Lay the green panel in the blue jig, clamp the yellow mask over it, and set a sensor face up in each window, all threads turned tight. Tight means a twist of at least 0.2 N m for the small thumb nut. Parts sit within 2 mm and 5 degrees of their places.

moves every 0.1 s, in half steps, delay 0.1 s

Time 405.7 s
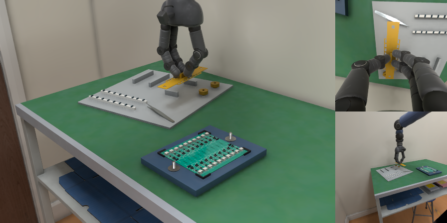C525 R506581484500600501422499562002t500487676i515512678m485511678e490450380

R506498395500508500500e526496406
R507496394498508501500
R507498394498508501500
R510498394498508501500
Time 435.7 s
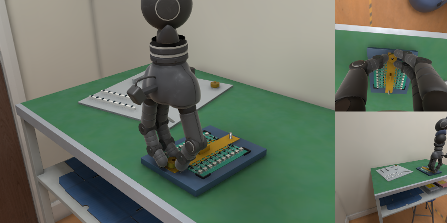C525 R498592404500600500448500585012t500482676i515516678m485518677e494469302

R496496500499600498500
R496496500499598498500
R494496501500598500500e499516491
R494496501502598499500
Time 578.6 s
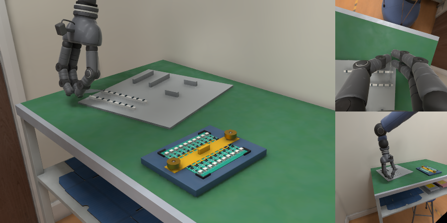C525 R437590489479595476420498560000t500488677i515510678m485510678e473452415

R497504499
R498506501
hold
hold
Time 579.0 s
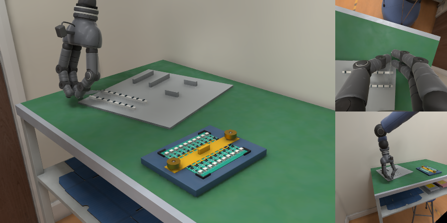C525 R437592489479595476420498560000t500488677i515510678m485510678e473453416

hold
R497498499
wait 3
Rt500507497i500495498m500495497
Rt500511495i500491497m500491496
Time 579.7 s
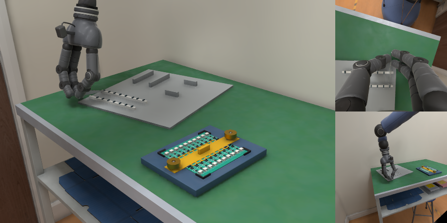C525 R437592489479595476420498560000t500488677i515510678m485510678e473453416

Rt500514493i500489495m500489495
hold
Rt500513494
Ri500490496
hold
R498496501
R498492501
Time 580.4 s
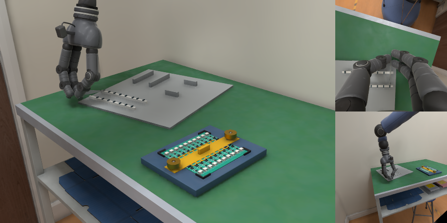C525 R437592489479595476420498560000t500490676i515509678m485509677e473453416

R497486499
R497466499
R502444496
R517432478498502501500
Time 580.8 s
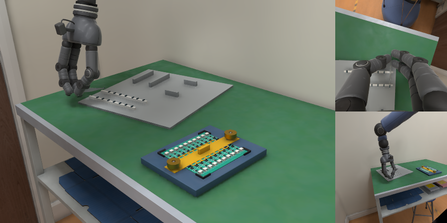C525 R437589489479595476420498560000t500490676i515509678m485509677e473451415

R533434458495504503500e515456459
R553458436494506506500e524470449
R565482425492506507500
R571496419492508507500
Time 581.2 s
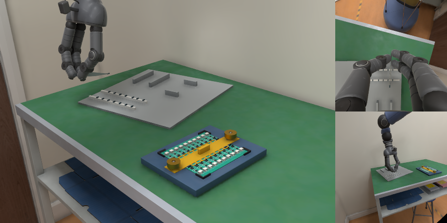C525 R444577481477594474422498562000t500490676i515509678m485509677e477442406

R571498419491508505500
R570498417493508504500e527498440
R568498418494506506500e524496442
R570498417494506506500e520494447
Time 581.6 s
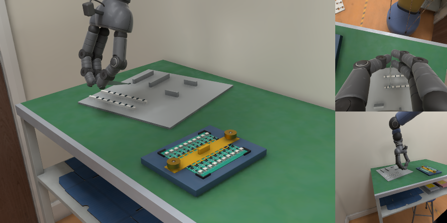C525 R459577464471591471426497567000t500490676i515509678m485509677e484442391

R571498419491506505500
R571498419491506505500
R569498420494506506500
R568498418494506506500
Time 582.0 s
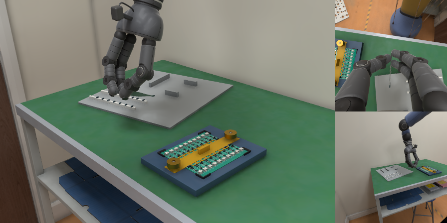C525 R474577446466589469429497570000t500490676i515509678m485509677e488441379

R570496417494508506500e509496467
R570496417491508505500e507500473
R569498420493506504500e507504480
R564504423494504506500e507512484
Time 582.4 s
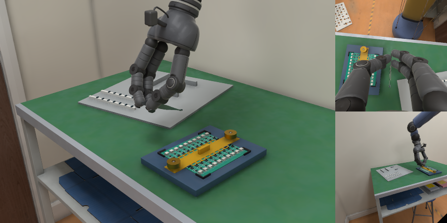C525 R489576429460586468433496574000t500490676i515509678m485509677e491440369

R559508431494504506500e505514493
R540522453495504503500e505524504
R520530475
R504522491
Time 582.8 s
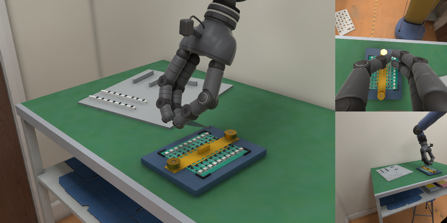C525 R502580414455583466436496577000t500490676i515509678m485509677e492443365

hold
R497496502
hold
hold
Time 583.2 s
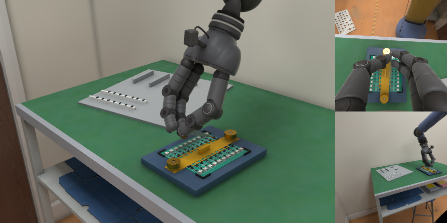C525 R502582414455583466436497577000t500490676i515509678m485509677e493444365

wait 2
R497502499
R496504500
R496506500
Ri500489495m500490496
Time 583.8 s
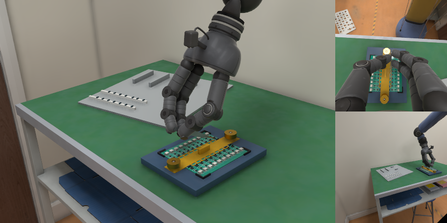C525 R502583414455583466436497577000t500490676i515509678m485509677e493445365

R497500499
hold
R498498501
R499498503
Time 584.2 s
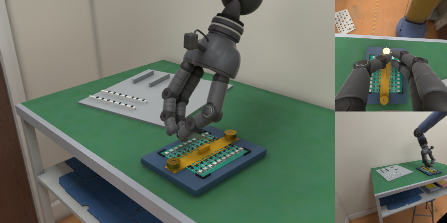C525 R502584414455583466436497577000t500490676i515509678m485509678e493445365

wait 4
R498496501
hold
hold
hold
Rt500510496i500491496m500492497
Rt500508497i500493497m500494498
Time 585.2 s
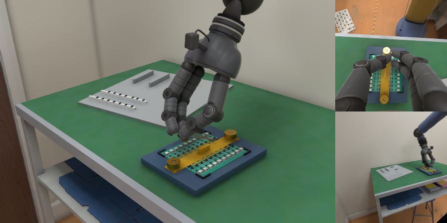C525 R503584414455583466436497577000t500490676i515509678m485509678e493445366

Rt500507497i500494497
Rt500506498i500495498m500495498
Rt500505498
Ri500495498m500496498
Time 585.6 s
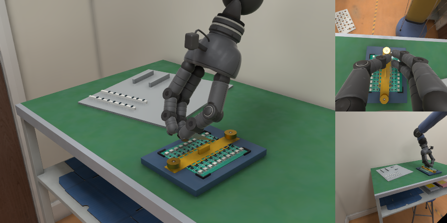C525 R503584414455583466436497577000t500489676i515509678m485510678e493445366

Rt500505498
Ri500496499m500496499
Rt500504498
hold
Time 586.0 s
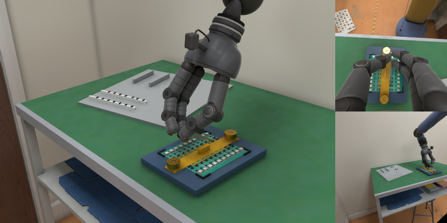C525 R503584414455583466436497577000t500489676i515509678m485510678e493445366

Rm500496498
hold
hold
R497494499i500497498m500498499
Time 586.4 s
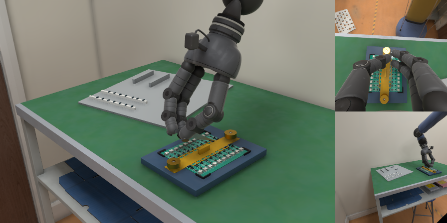C525 R503584414455583466436497577000t500488676i515509678m485510678e493445366

R495492499502500499500
R490492492505498493500t500503499i500497499
R485496486511498487500
R485504486513498486500
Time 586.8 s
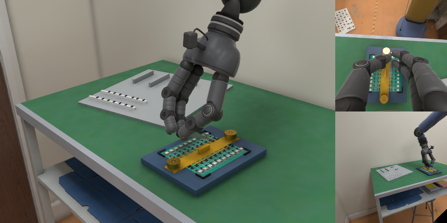C525 R502583413457584467435497576000t500489676i515509678m485511678e493444362

R490510492512500488500
R495508499508500493500
hold
hold
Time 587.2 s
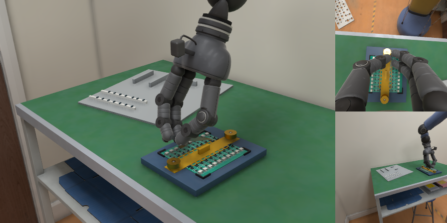C525 R501585411464589473434497575000t500488677i515509678m485511678e494443351

hold
hold
hold
hold
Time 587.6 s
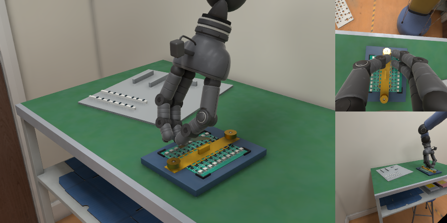C525 R501585412465590473434497575000t500488677i515509678m485511678e495443350

hold
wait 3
R498500501
R500504500
R501504502
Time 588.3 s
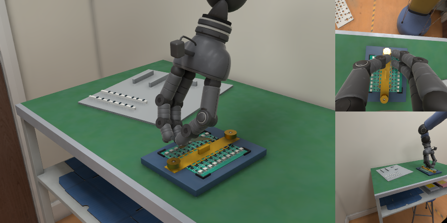C525 R501586412465590473434496575000t500488677i515509678m485511678e495443350

R499502503
R498502504
R498502501
R498500501
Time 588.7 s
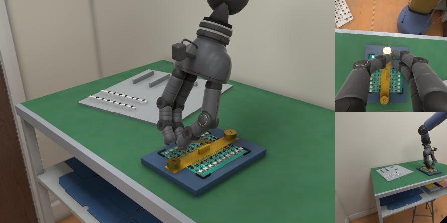C525 R501587412464590473434497575000t500488677i515509678m485511678e495444351

hold
hold
hold
hold
hold
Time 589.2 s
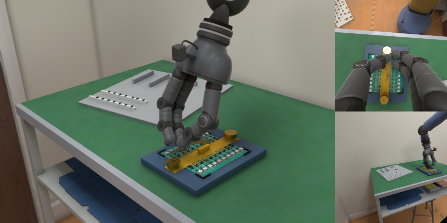C525 R501587412465590473434496575000t500488677i515509678m485511678e495444351

hold
Rt500507497i500494497m500495498
Rt500513494i500490495m500490496
Rt500517492i500487494m500487495
hold
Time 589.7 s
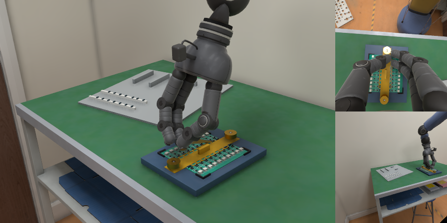C525 R501587412465590473434496575000t500490676i515509678m485509678e495444351

hold
Rm500488495
hold
R497494499
R497492499
R498488501
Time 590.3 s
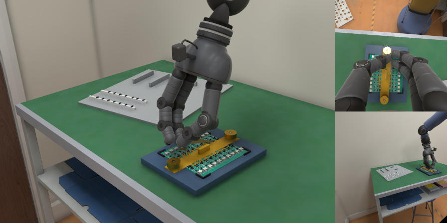C525 R501587412465590473434497575000t500490676i515509678m485509678e495444351

R498484501498500504500
R499478503494500506500
R503484505492500510500
R507490508488500512500
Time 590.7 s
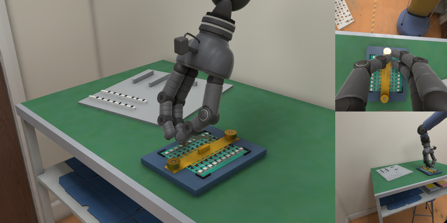C525 R501584412462588471435496576000t500490676i515509678m485509678e494443353

hold
hold
hold
R497496499500500500500
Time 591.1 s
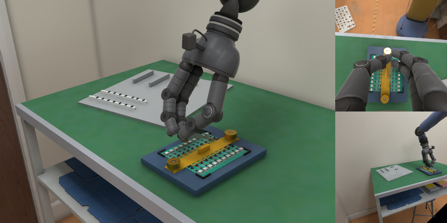C525 R502583413458585467435497576000t500490676i515509678m485509678e494444360

hold
R497498502
Re498502513
hold
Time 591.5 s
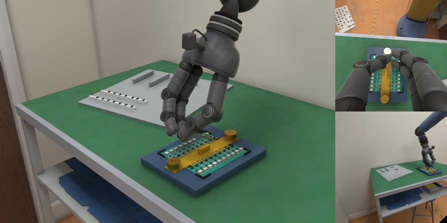C525 R502583413458585467435496576000t500490676i515509678m485509678e493444361

hold
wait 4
R498498501
R498500501
R496502500
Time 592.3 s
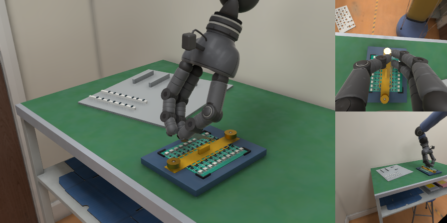C525 R502583413458585467435496576000t500490676i515509678m485509678e493444361

R496504500
hold
R498498501
R499496503
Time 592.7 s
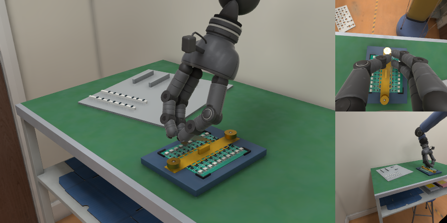C525 R502585413458585467435496576000t500490676i515509678m485509678e493444361

hold
hold
R498498501
hold
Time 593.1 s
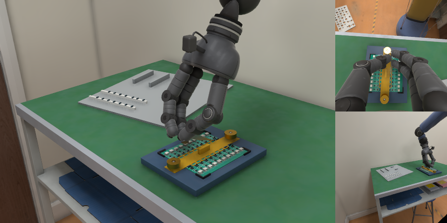C525 R503584413458585467435496576000t500490676i515509678m485509678e493444362

hold
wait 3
Rt500512495i500490496m500490496
Rt500509496i500492497m500492497
Rt500508497i500494498m500493497
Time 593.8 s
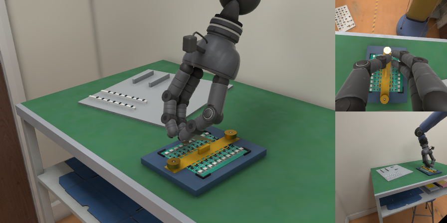C525 R503585413458585467435496576000t500490676i515509678m485509678e493444362

Rt500507497m500494498
Rt500506498i500495498m500495498
Rt500505498m500496498
Ri500496498
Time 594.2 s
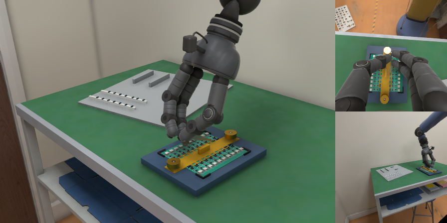C525 R503585413458585467435496576000t500489676i515509678m485510678e493444362

Rt500505498
hold
hold
R497494499t500504499i500497499m500497499
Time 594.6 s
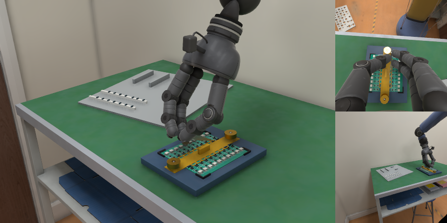C525 R503585413458585467435496576000t500489677i515509678m485510678e493444362

R496492498
R490498492507498492500
R484506488513498486500t500503498
R487504489512498488500
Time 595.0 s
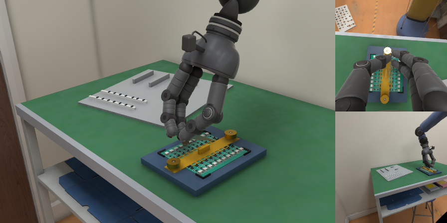C525 R502584412460586468434497575000t500489677i515510678m485510678e494444359

R494498497
Ri500497499
hold
hold
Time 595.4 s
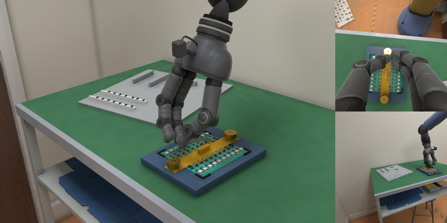C525 R501585411464589473433496574000t500488676i515510678m485510678e494443351

hold
hold
hold
hold
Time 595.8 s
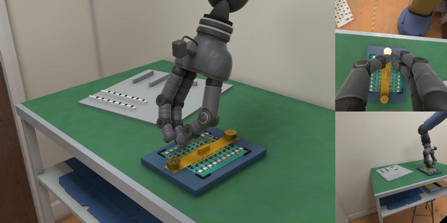C525 R501585411464589473433496574000t500488676i515510678m485510678e494443351

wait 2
R497494499
R494490501
R484478512
R470468527501498497500
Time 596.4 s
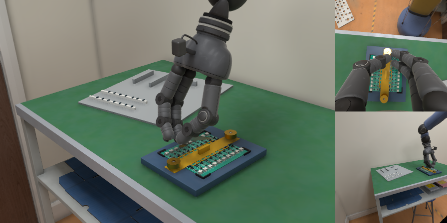C525 R501584412464589473433496574000t500488676i515510678m485510678e494442351

R448472549502496496500e494488525
R429486565502494496500e494496541
R421494574502494499500e494506550
R419496575503494498500e494508552
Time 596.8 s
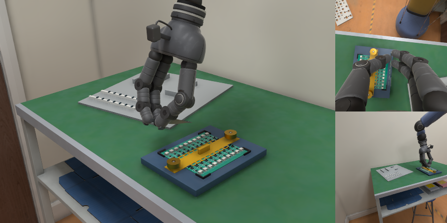C525 R489580422467590473431497572000t500488676i515509678m485510678e493439355

R419498575503494498500
R416498575502494496500
R416498575503494498500
R417498576505494497500e486510564
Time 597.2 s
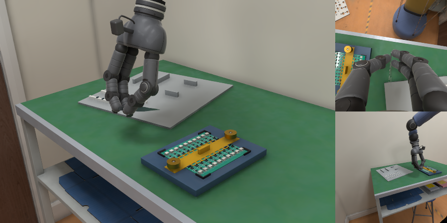C525 R473580438471592473428497569000t500488676i515509678m485510678e491440366

R420496577505494497500e482506568
R417496576503494498500e480508572
R419498575503494498500
R419500575502494496500
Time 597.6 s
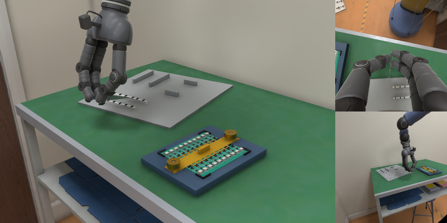C525 R454580456474593474424497565000t500488676i515509678m485510678e487442384

R419498575504494495500
R421500574505494497500e469510574
R429514565503494498500
R439532554503494498500
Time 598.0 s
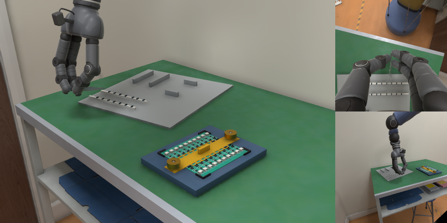C525 R440581470477594474421498562000t500488676i515509678m485510678e482443396

R462544534
R483544515
R497528502
hold
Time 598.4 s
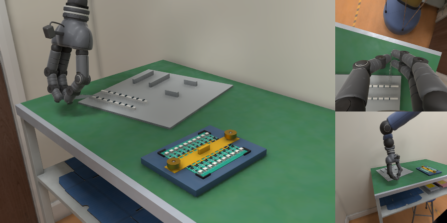C525 R433590476478594475420498560000t500488676i515509678m485510678e478450406

hold
hold
hold
hold
hold
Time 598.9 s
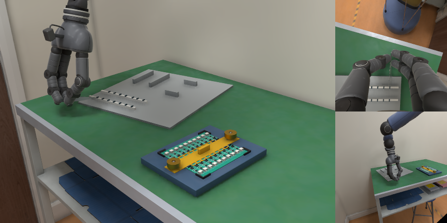C525 R433590476478594475420497560000t500488676i515509678m485510678e479451406

R500500504
R501502506
R501502506
R500502504
R499504503
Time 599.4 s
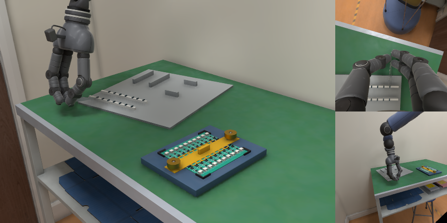C525 R434591477478594475420497560000t500488676i515509678m485510678e478452407

R498504501
R498502501
hold
hold
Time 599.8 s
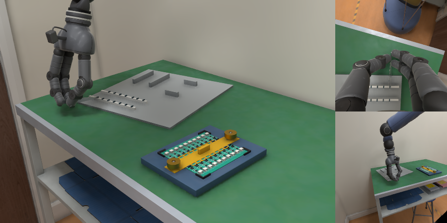C525 R434592477478594475420497560000t500488676i515510678m485510678e478452407

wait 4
Rt500507498i500495498m500495498
Rt500511495i500491496m500491496
Rt500514494i500489495m500489495
hold
